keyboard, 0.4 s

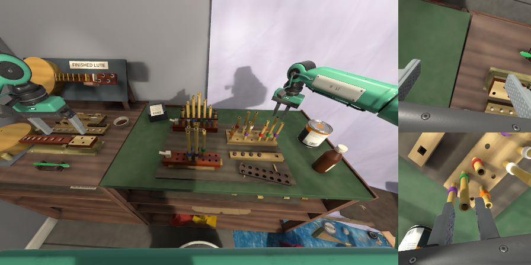R 392 402 535, 0 100 0, -74 0 67, 27. L -468 322 341, 0 100 0, -100 0 -1, 110. Base. Camera 1523, 0 70 72, 100 0 0

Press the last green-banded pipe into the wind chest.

R> f17 w1
